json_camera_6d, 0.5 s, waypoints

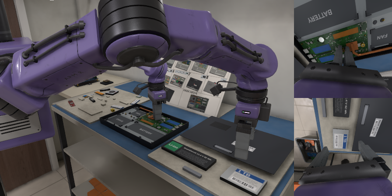R 256 118 595, 4 94 34, 52 -32 80, 94. L 44 78 977, 5 94 34, -29 -32 90, 11. Base. Camera 445, -4 -94 -35
{"right": {"position": [0.256, 0.118, 0.595], "rotation": [-0.855, -0.142, 0.498, 0.516, -0.316, 0.796], "gripper": 0.094}, "left": {"position": [0.044, 0.078, 0.977], "rotation": [-0.955, 0.142, -0.259, -0.292, -0.317, 0.902], "gripper": 0.011}, "base": [0.000, 0.000, 0.000]}

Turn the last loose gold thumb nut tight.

{"right": {"position": [0.256, 0.118, 0.595], "rotation": [-0.855, -0.143, 0.498, 0.517, -0.314, 0.797], "gripper": 0.094}, "left": {"position": [0.045, 0.078, 0.977], "rotation": [-0.551, -0.265, 0.791, 0.833, -0.222, 0.506], "gripper": 0.000}, "base": [0.000, 0.000, -0.001]}
